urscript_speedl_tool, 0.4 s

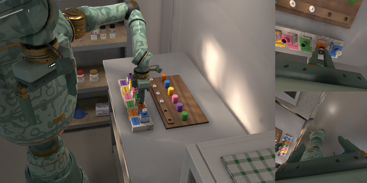R -188 379 476, 0 100 0, -54 0 -84, 110. L 17 766 1003, -1 100 -1, 21 0 -98, 18. Base. Camera 879, 0 59 81, 100 0 0

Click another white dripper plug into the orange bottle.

speedl(in_tool([0.000, 0.000, 0.000, 0.00, 0.00, 0.00]), a=5) # right
rq_move(0) # right
speedl(in_tool([-0.001, 0.002, 0.010, 0.00, 0.00, 0.00]), a=5) # left
rq_move(255) # left
set_base([0.000, 0.000, 0.000])
